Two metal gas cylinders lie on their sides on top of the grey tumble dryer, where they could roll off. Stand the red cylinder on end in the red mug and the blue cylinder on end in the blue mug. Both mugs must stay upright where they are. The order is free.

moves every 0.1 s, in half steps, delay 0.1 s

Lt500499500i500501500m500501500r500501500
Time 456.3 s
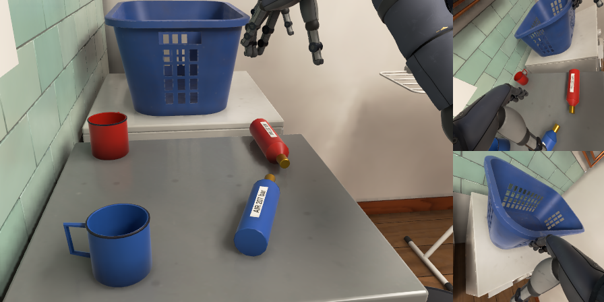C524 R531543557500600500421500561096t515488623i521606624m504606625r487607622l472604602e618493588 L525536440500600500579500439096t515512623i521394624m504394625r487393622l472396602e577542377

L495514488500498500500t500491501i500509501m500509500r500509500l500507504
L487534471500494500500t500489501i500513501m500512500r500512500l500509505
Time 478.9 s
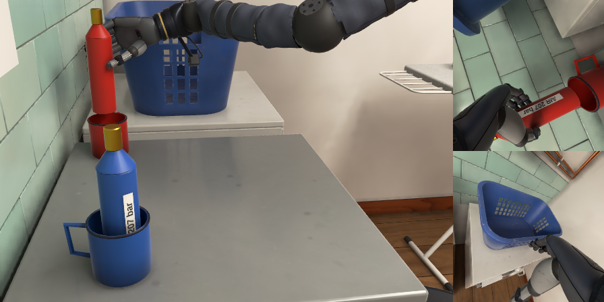C524 R542508559500600500421500561096t515488623i521606624m504606625r487607622l472604602e625456595 L435551484441538429577499436045t515484624i521424625m503424625r487424622l473425609e540526448

L506576505
L504570502
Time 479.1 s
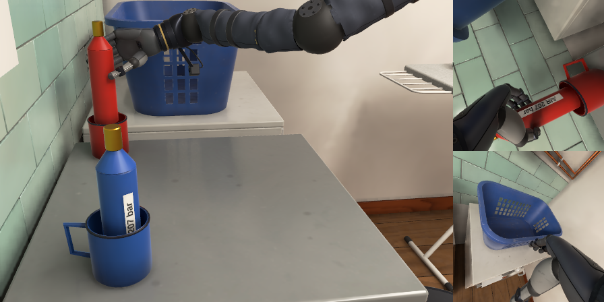C524 R542508559500600500421500561096t515488623i521606624m504606625r487607622l472604602e625456595 L435558484442538428577497436045t515484624i521424625m503424625r487424622l473425609e541527451

L502554500
L502538500
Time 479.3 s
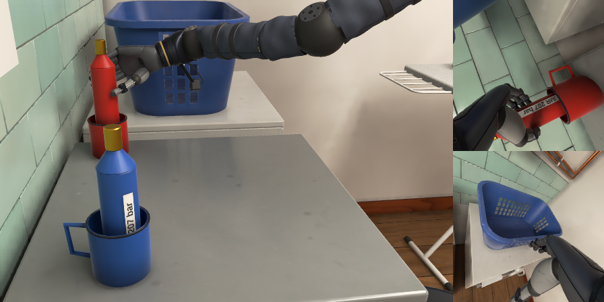C524 R542508559500600500421500561096t515488623i521606624m504606625r487607622l472604602e625456595 L435567484442537428577497436045t515484624i521424625m503424625r487424622l473425609e542528454

L504526500
L504516502
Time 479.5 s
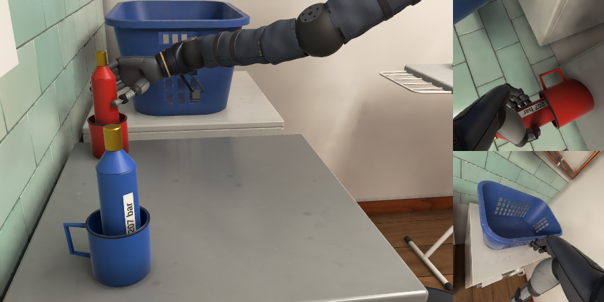C524 R541508559500600500421500561096t515488623i521606624m504606625r487607622l472604602e625456595 L435572484442537428577497436045t515484624i521424625m503424625r487424622l473425609e543529457

L502510500
L502502502
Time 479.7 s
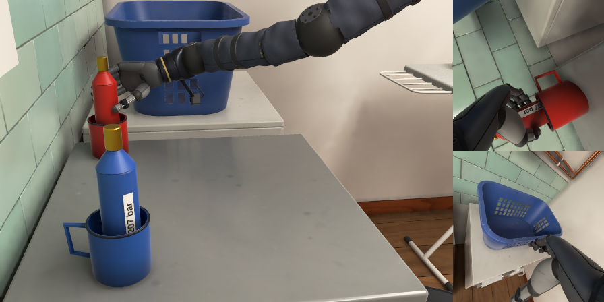C524 R542508559500600500421500561096t515488623i521606624m504606625r487607622l472604602e625456595 L435575484442537428577497436045t515484624i521424625m503424625r487424622l473425609e543529458

hold
L502500500
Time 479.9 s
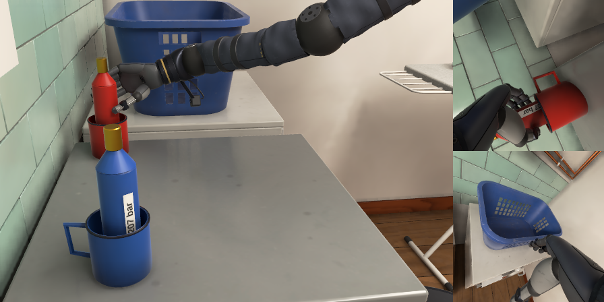C524 R542508559500600500421500561096t515488623i521606624m504606625r487607622l472604602e625456595 L435575484442537428577497436045t515484624i521424625m503424625r487424622l473424609e543529459

hold
L502502500t497474494i500514498m501507498r500504499l500501500
Lt499491499i500505500m500503500r500501500l500501500
Lt500501500i500499500m500499500r500499500l500499500
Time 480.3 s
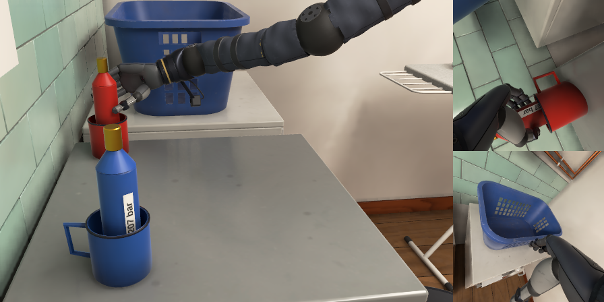C524 R542508559500600500421500561096t515488623i521606624m504606625r487607622l472604602e625456595 L435575484441537428577497436045t514484624i521424625m503424625r487424622l473424609e543529459

Lt500502500i500498500m500498500r500498500l500498500
Lt500503500i500497500m500497500r500497500l501497500
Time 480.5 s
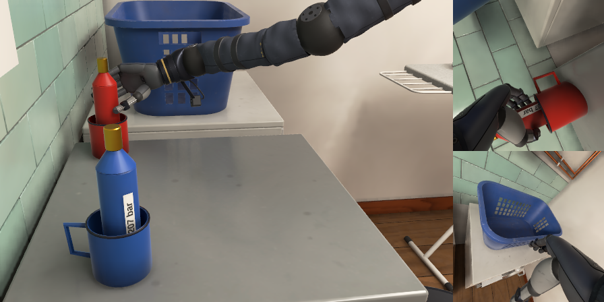C524 R542508559500600500421500561096t515488623i521606624m504606625r487607622l472604602e625456595 L435575484441537428577497436048t515486624i521422626m503423625r487423622l473424609e543529459

Lt500503500i500496500m500496500r500496500l500495500
Lt501510500i500489500m500490500r500489500l500490500
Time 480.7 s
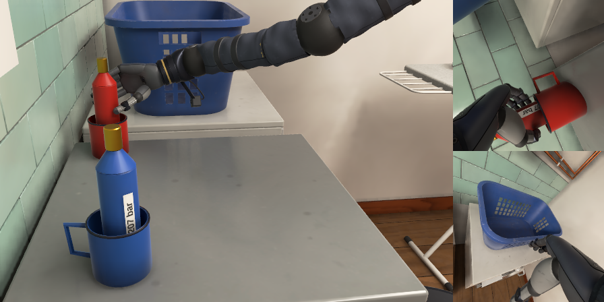C524 R542508559500600500421500561096t515488623i521606624m504606625r487607622l472604602e625456595 L435575484442537428577497436052t514487624i521421626m503421625r487421622l473422609e543529459

Lt500508500i500492500m500492500r500491500l500492500
Lt500505500
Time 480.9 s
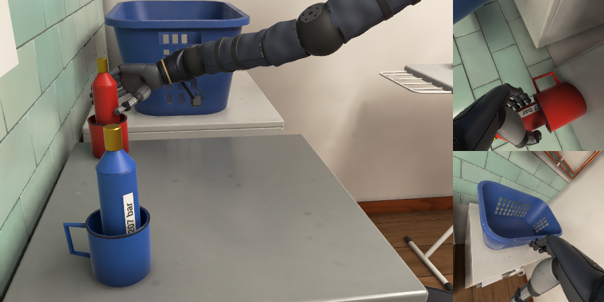C524 R542508559500600500421500561096t515488623i521606624m504606625r487607622l472604602e625456595 L435575484442537428577497436063t515492625i521414626m503415626r487415622l473415610e543529459

Lm501499500l500499500
L500498500t500504500i500496500m501495500r500495500l499493498
L505492507t500505500i500495500m500494500r500494500l499492498
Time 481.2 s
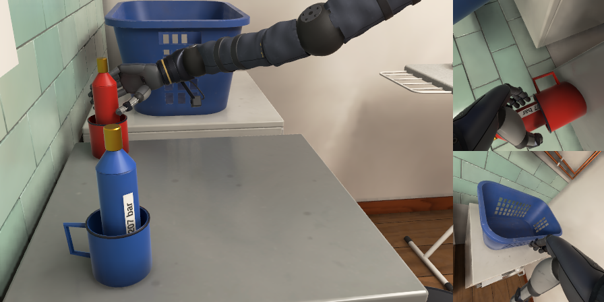C524 R542508559500600500421500561096t515488623i521606624m504606625r487607622l472604602e625456595 L435575484442537428577497436068t515495624i521412626m504412625r487412622l473413609e543529459

L513486515m500495500
L522476526
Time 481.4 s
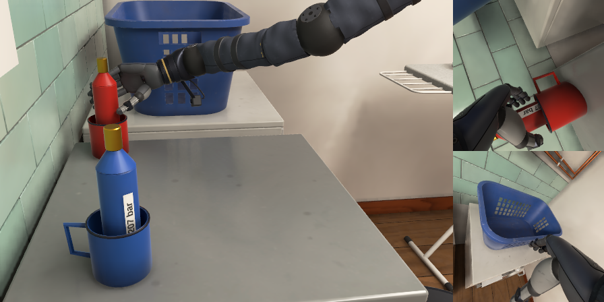C524 R542508559500600500421500561096t515488623i521606624m504606625r487607622l472604602e625456595 L436575485442537428577497436074t515498625i521409626m504409625r487408622l472407608e543529459

L531468533
L545458536e502508478
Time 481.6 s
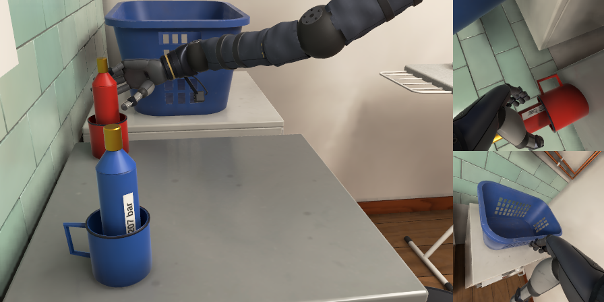C524 R542508559500600500421500561096t515488623i521606624m504606625r487607622l472604602e625456595 L438572488441537428577497436078t515500624i521407626m504407625r487406622l472406608e544530458

L555446535
L565442518
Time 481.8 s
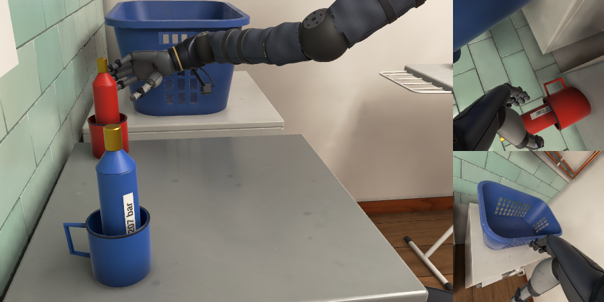C524 R542508559500600500421500561096t515488623i521606624m504606625r487607622l472604602e625456595 L443568492441537428577497436078t515500624i521407626m504407625r487406622l472406608e544531455

L571442496
L573446474
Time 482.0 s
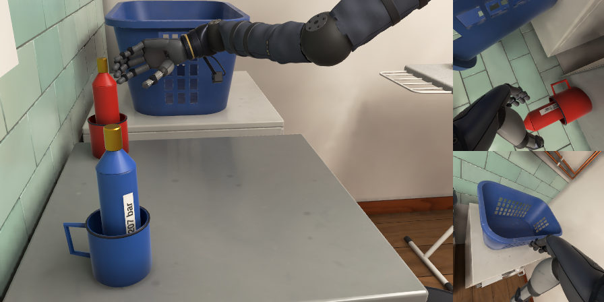C524 R542508559500600500421500561096t515488623i521606624m504606625r487607622l472604602e625456595 L450561495441537428576497436078t515500624i521407626m504407625r487406622l472406608e545533450

L570452462
L560460461
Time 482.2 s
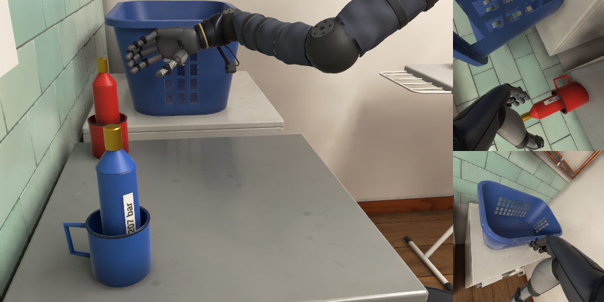C524 R542508559500600500421500561096t515488623i521606624m504606625r487607622l472604602e625456595 L458555492441538429576497435078t515500624i521407626m504407625r487406622l472406608e546534443

L545468468
L526484482
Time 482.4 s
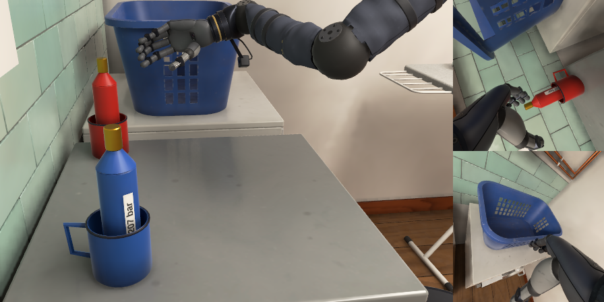C524 R542508558500600500421500561096t515488623i521606624m504606625r487607622l472604602e625456595 L465551488441538429576497435078t515500624i521407626m504407625r487406622l472406608e548535436

hold
hold
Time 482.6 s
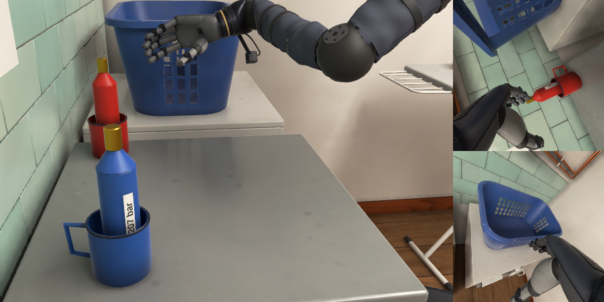C524 R542508558500600500421500561096t515488623i521606624m504606625r487607622l472604602e625456595 L468549486441538429576497435078t515500624i521407626m504407625r487406622l472406608e548535433

L498500500
hold
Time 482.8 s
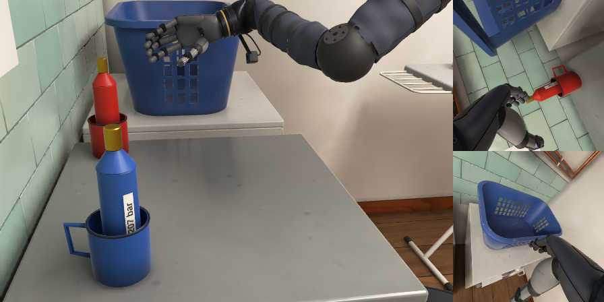C524 R542508559500600500421500561096t515488623i521606624m504606625r487607622l472604602e625456595 L468549486441537428577497436078t515500624i521407626m504407625r487406622l472406608e548535433

hold
hold
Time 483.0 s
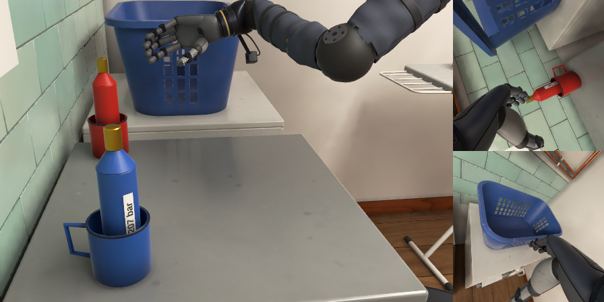C524 R542508559500600500421500561096t515488623i521606624m504606625r487607622l472604602e625456595 L468549485442537428577497436078t515500624i521407626m504407625r487406622l472406608e548535433

hold
hold
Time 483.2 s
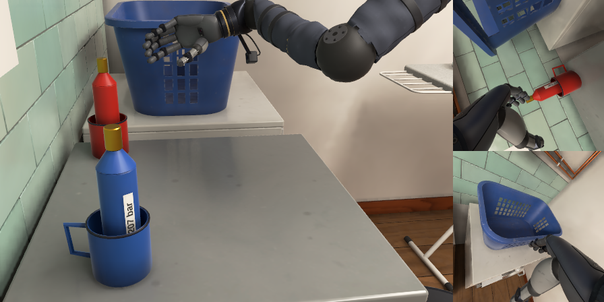C524 R542508559500600500421500561096t515488623i521606624m504606625r487607622l472604602e625456595 L468549485442537428577497436078t515500624i521407626m504407625r487406622l472406608e548535433

hold
hold
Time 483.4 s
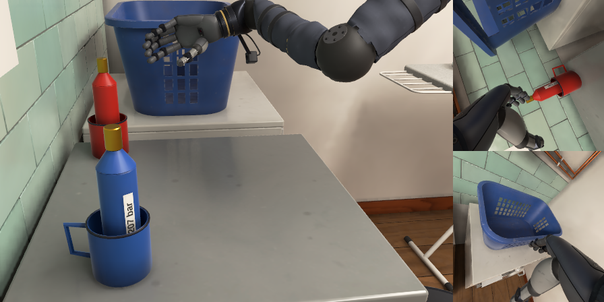C524 R542508559500600500421500561096t515488623i521606624m504606625r487607622l472604602e625456595 L468549485442537428577497436078t515500624i521407626m504407625r487406622l472406608e548535433

hold
hold
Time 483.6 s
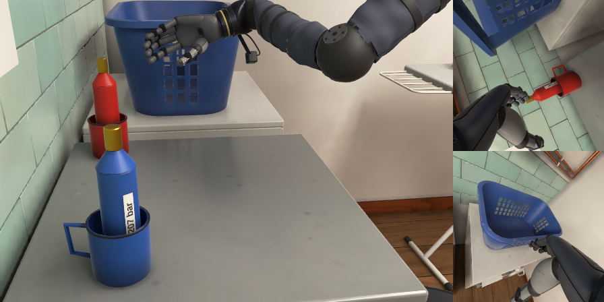C524 R542508559500600500421500561096t515488623i521606624m504606625r487607622l472604602e625456595 L468549485442537428577497436078t515500624i521407626m504407625r487406622l472406608e548535433

hold
hold
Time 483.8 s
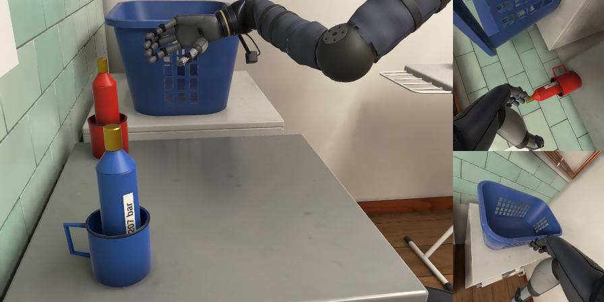C524 R542508559500600500421500561096t515488623i521606624m504606625r487607622l472604602e625456595 L468549485442537428577497436078t515500624i521407626m504407625r487406622l472406608e548535433

done
